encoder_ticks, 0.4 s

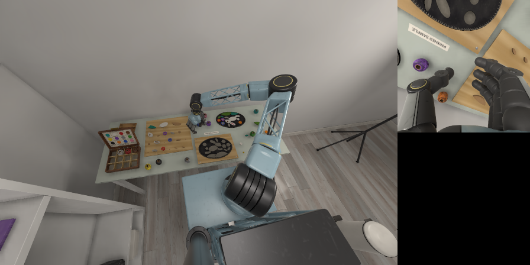R joints 44 81 71 117 -91 68 -43, 619 79 108, 0 1 -100, -41 91 1, 44, tips 0 -35 176, 30 33 178, 0 33 178, -30 32 178. Torso joints 711. Base. Head -12 57. Camera 9 189 989, 53 -11 -84, -20 -98 0
2553,2974,2852,3382,1018,2827,1558,44,0,-35,176,30,33,178,0,33,178,-30,32,178,711,0,0,2048,1915,2699

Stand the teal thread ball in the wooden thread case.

2650,2967,2842,3343,1037,2818,1424,44,0,-34,176,30,32,178,0,33,178,-30,32,178,711,0,0,2048,1915,2699
